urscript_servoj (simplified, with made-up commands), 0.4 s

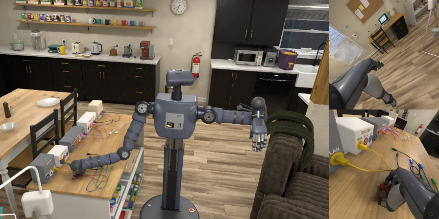R joints 31 15 61 62 -60 -96 124, 294 -665 -1, 0 -30 -95, -100 1 -1, 8, tips 18 30 106, 18 63 108, 6 43 74, -10 40 66, -22 39 60. L joints 8 88 34 111 90 -95 20, 410 452 472, 0 0 -100, -100 0 0, 96, tips 15 12 123, 21 -106 124, 4 -106 125, -13 -107 122, -28 -104 102. Torso joints 802. Base. Camera 1641 80 1198, -90 -9 -42, -11 99 4
right: servoj([0.5411, 0.2624, 1.0703, 1.0851, -1.0476, -1.6670, 2.1622])
right: rq_move(235)
right: set_thumb([0.018, 0.030, 0.106])
right: set_index([0.018, 0.063, 0.108])
right: set_middle([0.006, 0.043, 0.074])
right: set_ring([-0.010, 0.040, 0.066])
right: set_little([-0.022, 0.039, 0.060])
left: servoj([0.1397, 1.5411, 0.5951, 1.9402, 1.5789, -1.6631, 0.3540])
left: rq_move(0)
left: set_thumb([0.015, 0.012, 0.123])
left: set_index([0.021, -0.106, 0.124])
left: set_middle([0.004, -0.106, 0.125])
left: set_ring([-0.013, -0.107, 0.122])
left: set_little([-0.028, -0.104, 0.102])
set_torso([0.802])
set_base([0.000, 0.000, 0.0000])

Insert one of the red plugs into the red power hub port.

right: servoj([0.5401, 0.2626, 1.0683, 1.0773, -1.0492, -1.6652, 2.1657])
right: rq_move(255)
right: set_thumb([0.018, 0.035, 0.106])
right: set_index([0.019, 0.055, 0.108])
right: set_ring([-0.009, 0.040, 0.066])
right: set_little([-0.021, 0.039, 0.059])
left: servoj([0.1390, 1.5436, 0.5942, 1.9398, 1.5802, -1.6611, 0.3548])
set_base([0.000, 0.000, 0.0005])
